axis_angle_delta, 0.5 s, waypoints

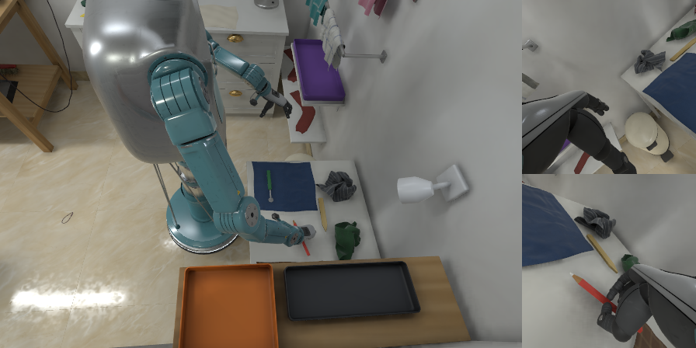R 374 -403 20, 0 0 -100, 100 7 0, 0, tips 18 35 106, 19 56 108, 7 44 65. L 384 102 193, 0 0 -100, -98 18 0, 96, tips 15 12 123, 21 -106 124, 4 -106 125. Base. Camera 58 -667 1079, 19 48 -86, 97 -24 8

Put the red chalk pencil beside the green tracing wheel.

right position: -0.3 3.9 2.1; rotation: -0.08 -0.11 -0.99 2.6; thumb: 0.0 0.2 -0.1; index: 0.1 -0.4 -0.2; middle: 0.0 0.0 0.0
left middle: 0.0 0.0 0.0
base: 0.0 0.0 0.0
